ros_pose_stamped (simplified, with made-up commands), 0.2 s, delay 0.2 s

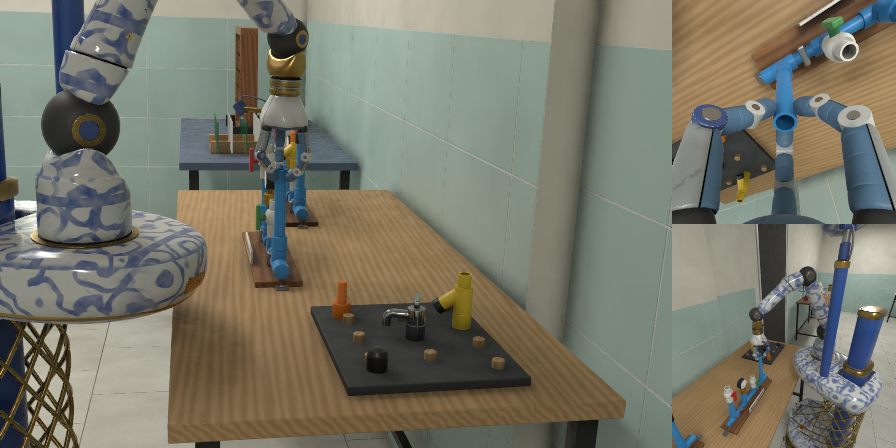R 239 366 968, -4 1 -100, 53 85 -1, 19, tips 0 -17 144, 16 9 145, -14 9 144. Base. Camera 788 -1055 1259, -29 93 -25, 95 30 3
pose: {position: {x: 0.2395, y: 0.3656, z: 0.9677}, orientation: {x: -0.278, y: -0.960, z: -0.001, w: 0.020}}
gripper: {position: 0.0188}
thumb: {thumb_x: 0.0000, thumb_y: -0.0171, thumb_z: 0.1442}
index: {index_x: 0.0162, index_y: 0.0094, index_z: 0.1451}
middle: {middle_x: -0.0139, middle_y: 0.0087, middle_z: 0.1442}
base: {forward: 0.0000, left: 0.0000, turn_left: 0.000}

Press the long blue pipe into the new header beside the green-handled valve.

pose: {position: {x: 0.2620, y: 0.3562, z: 1.0018}, orientation: {x: -0.303, y: -0.953, z: -0.002, w: 0.019}}
gripper: {position: 0.0337}
thumb: {thumb_x: 0.0000, thumb_y: -0.0277, thumb_z: 0.1451}
index: {index_x: 0.0247, index_y: 0.0139, index_z: 0.1450}
middle: {middle_x: -0.0231, middle_y: 0.0139, middle_z: 0.1447}
